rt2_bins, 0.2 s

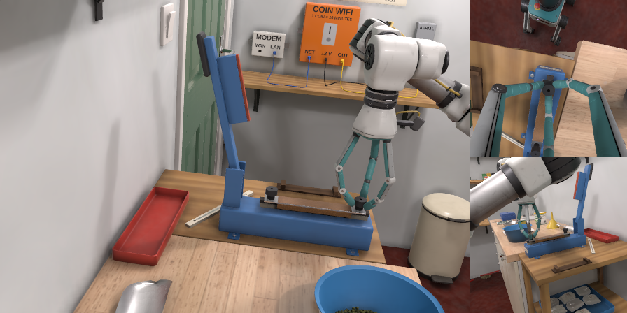R 412 146 94, 0 0 -100, 18 98 0, 19, tips 0 -16 199, 14 7 199, -14 8 199. Camera 439 1080 545, 23 -89 -39, -96 -28 8

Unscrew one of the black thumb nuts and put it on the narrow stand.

0 128 128 128 128 128 219 248 128 128 128 128 128 128 128 128 128
